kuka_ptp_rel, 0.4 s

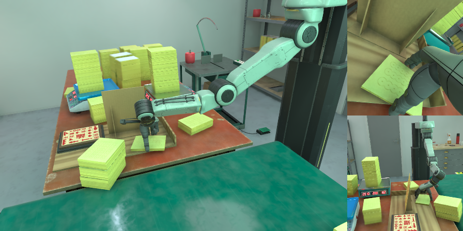R joints 16 53 40 -38 -104 102, 677 -310 813, -4 -3 -100, -57 -82 5, 115, tips 19 -13 147, 30 125 149, 8 126 150, -13 48 80. Torso joints 563. Base. Camera 1111 614 1439, -48 -76 -44, -83 55 -4

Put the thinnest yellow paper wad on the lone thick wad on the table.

PTP_REL {A1 -0.01, A2 0.37, A3 -2.27, A4 0.28, A5 1.48, A6 1.21}
